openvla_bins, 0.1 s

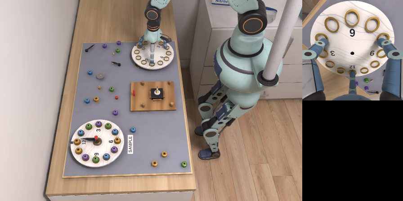R 9 -258 1520, -1 59 81, -89 36 -27, 129, tips 0 -73 147, 63 36 147, -63 36 146. Base. Camera 1126, 0 -59 -81

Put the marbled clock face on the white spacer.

128 128 128 128 128 128 213 128 132 128 125 127 128 132 126 128 128 128 128
